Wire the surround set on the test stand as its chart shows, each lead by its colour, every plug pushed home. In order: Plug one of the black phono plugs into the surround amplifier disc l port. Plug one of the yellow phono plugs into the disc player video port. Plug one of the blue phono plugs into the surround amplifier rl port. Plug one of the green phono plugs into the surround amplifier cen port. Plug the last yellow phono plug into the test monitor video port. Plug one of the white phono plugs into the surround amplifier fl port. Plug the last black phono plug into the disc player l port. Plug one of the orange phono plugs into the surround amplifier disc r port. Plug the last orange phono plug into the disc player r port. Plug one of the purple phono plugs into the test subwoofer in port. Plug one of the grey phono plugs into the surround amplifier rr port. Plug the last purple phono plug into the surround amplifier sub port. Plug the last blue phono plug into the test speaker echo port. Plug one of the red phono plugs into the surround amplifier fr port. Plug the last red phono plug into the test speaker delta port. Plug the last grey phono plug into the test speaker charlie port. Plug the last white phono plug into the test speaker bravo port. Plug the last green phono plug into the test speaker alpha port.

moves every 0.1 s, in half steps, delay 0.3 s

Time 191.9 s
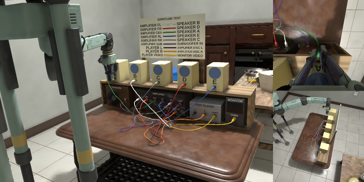C516 R448582631503600504416500555010e417524543

R509498513
R509498513
R510498515
R509498513
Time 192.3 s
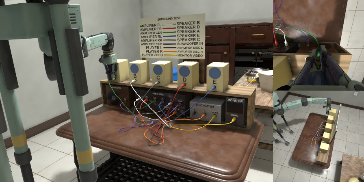C516 R448581633502600503416500555010e423524544

R508498512
R509500513
R500500500504500498500
hold
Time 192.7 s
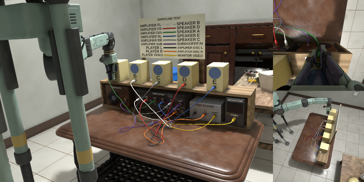C516 R449581634502600502416500555010e428524544

hold
R501500502500500500500
hold
hold
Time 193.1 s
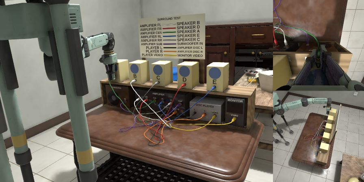C516 R449582633502600504416500555010e425524544

R501498502502500499512
hold
hold
hold
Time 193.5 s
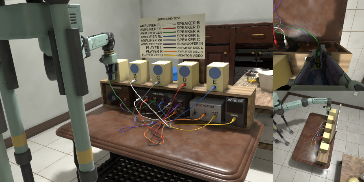C516 R449581633502600503416500555010e425524544

hold
hold
R498496496
R495488489
R485480474
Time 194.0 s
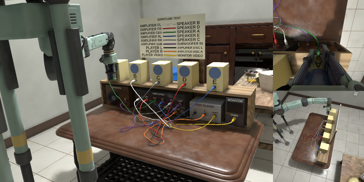C516 R449581634503600504416500555023e425524544

R475480454498500501500
R468482431
R467486412e376498455
R469490399499500498537e382498448
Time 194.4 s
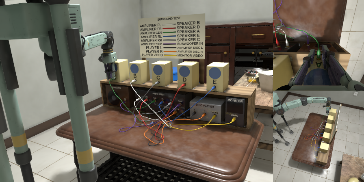C516 R448579632502600504416500555023e417523543

R477492393e400502448
R484494394e415500447
R489496403
R491496420
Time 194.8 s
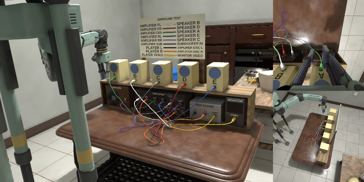C516 R441575613502600505416499555024e391523534

R494496445
R497500468
hold
R499500498
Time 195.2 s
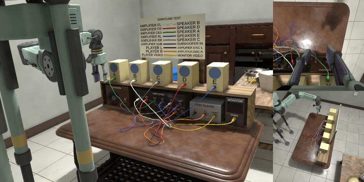C516 R438574594502600505416499555050e375523523

hold
hold
hold
hold
